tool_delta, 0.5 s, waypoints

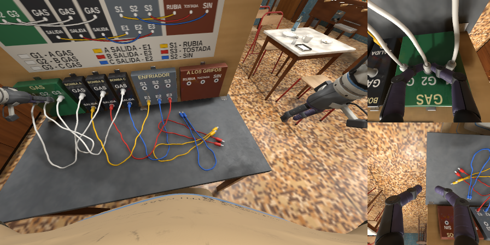R 363 325 253, -4 98 20, -98 0 -17, 27, tips 0 -22 146, 0 21 146. L -632 397 410, -6 77 64, -100 0 -9, 9, tips 0 11 145, 0 -15 146. Base. Head 0 54. Camera 567, 0 81 59, 100 0 0

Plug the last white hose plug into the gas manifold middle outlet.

R500500500500500500501t500500500i500500500 L491500502500498500491t500474484i500541474 B500500500 E500500
